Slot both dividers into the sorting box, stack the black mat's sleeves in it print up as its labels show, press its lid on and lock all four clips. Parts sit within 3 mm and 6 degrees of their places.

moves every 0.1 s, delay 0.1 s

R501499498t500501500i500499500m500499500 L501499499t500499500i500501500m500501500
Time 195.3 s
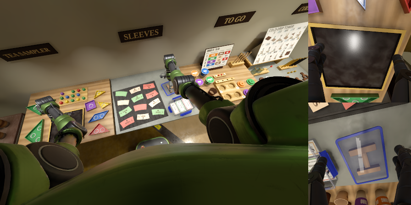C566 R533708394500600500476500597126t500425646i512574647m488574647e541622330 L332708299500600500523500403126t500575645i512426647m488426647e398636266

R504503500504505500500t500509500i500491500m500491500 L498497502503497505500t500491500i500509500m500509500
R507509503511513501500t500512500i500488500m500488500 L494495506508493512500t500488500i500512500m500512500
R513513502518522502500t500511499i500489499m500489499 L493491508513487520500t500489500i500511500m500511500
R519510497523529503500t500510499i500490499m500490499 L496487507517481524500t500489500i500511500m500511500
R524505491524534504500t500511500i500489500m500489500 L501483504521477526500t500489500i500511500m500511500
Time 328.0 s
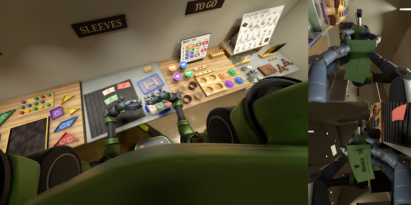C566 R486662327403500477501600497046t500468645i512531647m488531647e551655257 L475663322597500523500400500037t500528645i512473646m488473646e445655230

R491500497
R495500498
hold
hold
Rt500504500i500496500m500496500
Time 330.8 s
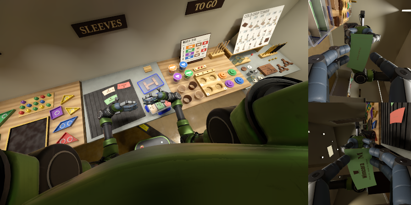C566 R485662328402507480507600503037t500473645i512527647m488527647e552655257 L465662319596507526507400501034t500526646i512475647m488475647e446655229

R529509523532514460500 L437501474487481537500t500499500i500501500m500502500
R529521527532514453500 L432505474483476537500t500494499i500505499m500505499
R530531530529515450500 L430508474480473535500t500497500i500503500m500503500
R530538530526513450500 L430510474479472531500t500498500i500502500
R530540526523510452500 L431512472478471529500t500497499i500503499m500503499
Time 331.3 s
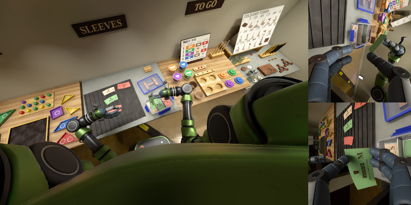C566 R500674343433571520572558537037t500473645i512527647m488527647e551655252 L432666307561565545553424537028t500523645i512478646m488478647e457654224

R526534519519507459500 L433514469478472526500t500499500i500501500m500501500
R522526512515504468500 L435515467478473525500t500496499i500503499m500503499
R514514506509502481500 L436516464478475524500t500500501i500500501m500501500
L438516463478476524500t500497500i500502500m500502500
L440517463478479523500t500502501i500499501m500499501
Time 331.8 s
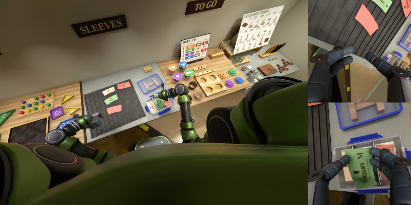C566 R509685349469586540591514540037t500473645i512527647m488527647e552655250 L405673294518592536552460576023t500520645i512480646m488480646e461654226

L444516464479482522500
R500500499 L453513469481486519500
L464510475485490515500
L479506485491494509500
hold
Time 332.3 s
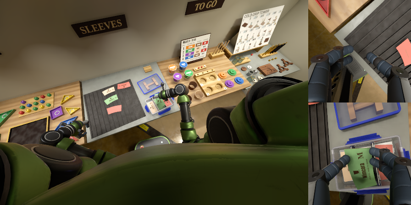C566 R509685349470586540591513540037t500473645i512527647m488527647e552655249 L383679279485598509537497593025t500522646i512480647m488479647e460654227

hold
hold
hold
hold
R500506499502501500500
R501513499503501501500
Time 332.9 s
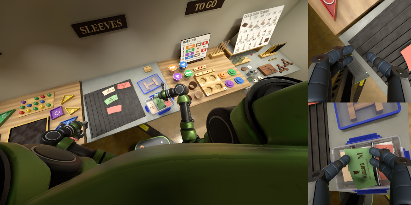C566 R509685349470586540591513540037t500473645i512527647m488527647e552655249 L382680278483598507536499593025t500522646i512480647m488479647e460654227

R501523498
R501527498
R500528499
R500525499
R500519499
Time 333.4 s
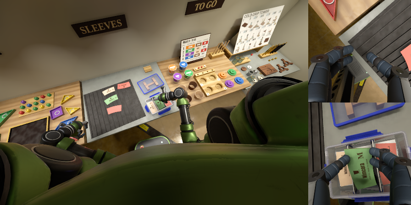C566 R509695349469585543591513539037t500473645i512527647m488527647e553655247 L382680279483598507536499593025t500522646i512480647m488479647e460654227

R501513499i500494498
R501507499t500505499i500496499m500496499
Rt500500499i500500499m500500499
R500500499t500497501i500503500m500503500
Rt500496501i500504500
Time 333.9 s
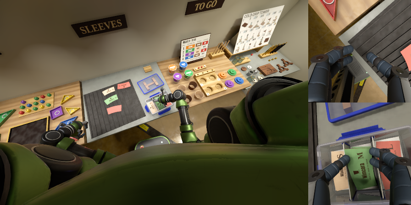C566 R509700349469585543591513539037t500473645i512527647m488527647e553654246 L382680279483598507536499593025t500522646i512480647m488479647e460654227

Ri500503500m500503500
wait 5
R501500500
hold
hold
hold
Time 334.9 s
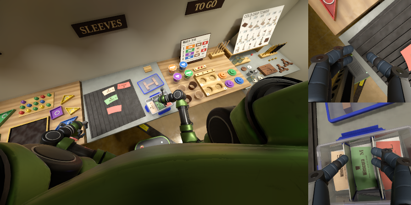C566 R509700349469585543591513539044t500469646i512530646m488530646e553655246 L382680279483598507536499593025t500522646i512480647m488479647e460654227

R500493500
R500486499
R500477499
R500474499502499499500t500499499i500502500m500501500
R497480503508491494500
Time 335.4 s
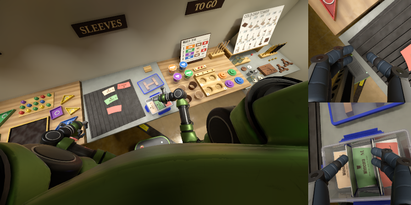C566 R509695349469585543591513539044t500469646i512530646m488530646e553655247 L382680279483598507536499593025t500522646i512480647m488479647e460654227

R492490506517480488500t500499500i500501500m500501500
R486496508525469482500
R481498509529461479500
R476497508531456478500
R473496508531454478500
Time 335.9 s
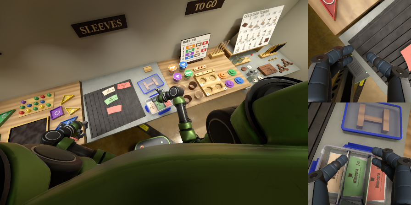C566 R504691352468576556568477570047t500468646i512531646m488531646e553655249 L382680279483598507536499593025t500522646i512480647m488479647e460654227

R470495508530452478500
R468495509529452478500
R466495510527451479500
R465496510526451479500
R465499510524450478500
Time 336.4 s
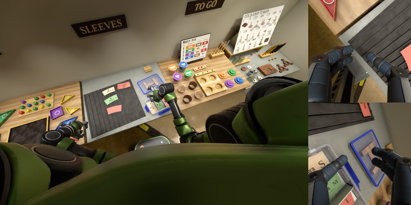C566 R489689357447563557495431572047t500468646i512531646m488531646e552655258 L382680279483598507536499593025t500522646i512480647m488479647e460654227

R464503509523449477500
R464506508521449476500
R465509508520449476500
R466510508518448475500
R466510508517448474500
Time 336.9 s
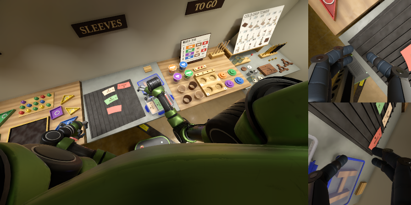C566 R473691361435569531431429515047t500468646i512531646m488531646e543654272 L382680278483598507536499593025t500522646i512480647m488479647e460654227

R467510508515449472500
R469510507514449471500
R471509506512449470500
R474508505510450469500
R477506504509452469500
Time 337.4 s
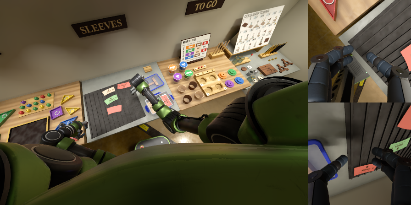C566 R459697364458591503426468441047t500468646i512531646m488531646e529649286 L382680278483598507536499593025t500522646i512480647m488479647e460654227

R480503503508455470500
R485501503507462474500
R489499502505471479500
R495498501503483487500
hold
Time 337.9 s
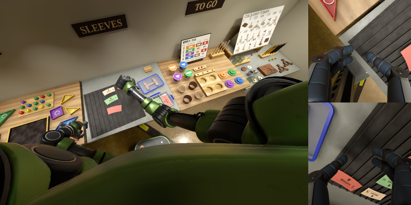C566 R452698365498600499468499405047t500468646i512531646m488531646e514641292 L382680278483598507536499593025t500522646i512480647m488479647e461654227

hold
hold
hold
L501499499
hold
B501498503
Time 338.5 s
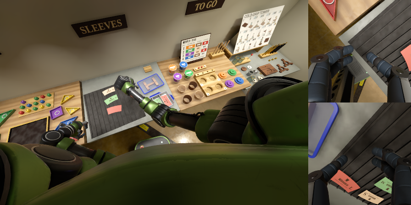C566 R452698365501600500471500404047t500468646i512531646m488531646e512640293 L382680278483598507536499593025t500522646i512480647m488479647e460654227

B503493510
B507485522
B510478534
R503500501 B514471544
B517464553
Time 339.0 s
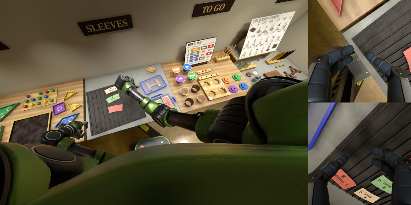C566 R453698366501600500471500404047t500468646i512531646m488531646e513640292 L383680279483598507536499593025t500522646i512480647m488479647e460654228

B520458562
B523455569
B525452574
B526450577
B526449579
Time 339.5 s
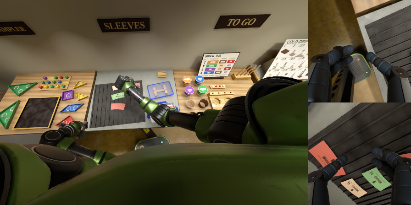C566 R452698366501600500471500404047t500468646i512531646m488531646e512640291 L382679279483598507536499593025t500522646i512480647m488479647e458654227

B527450579
B526451576
B524453572
B522456567
B519461560
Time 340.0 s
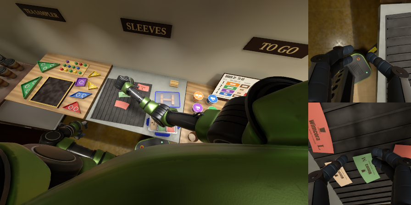C566 R451698365501600500471500404047t500468646i512531646m488531646e511640291 L382679278483598507536499593025t500522646i512480647m488479647e458654226

B516466551
B513473542
B510480531
B506487519
B502494508
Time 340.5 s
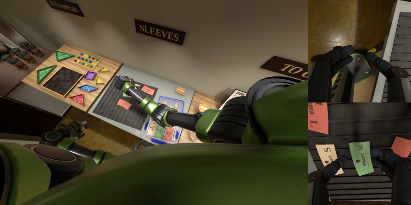C566 R451698365500600500471500404047t500468646i512531646m488531646e511640292 L382679278483598507536499593025t500522646i512480647m488479647e459654226

hold
hold
hold
hold
hold
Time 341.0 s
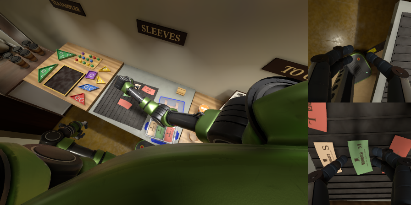C566 R452698366501600500471500404047t500468646i512531646m488531646e513640293 L382680278483598507536499593025t500522646i512480647m488479647e461654228

hold
hold
hold
hold
hold
